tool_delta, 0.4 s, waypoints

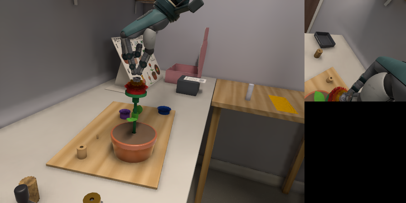R -30 109 471, 0 100 0, -100 0 -4, 0, tips 15 41 124, 17 51 126, 6 44 66. Camera 1130, 3 37 93, 100 -7 0

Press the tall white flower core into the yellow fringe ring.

R479458457500500506501t500496500i500504499m500500502
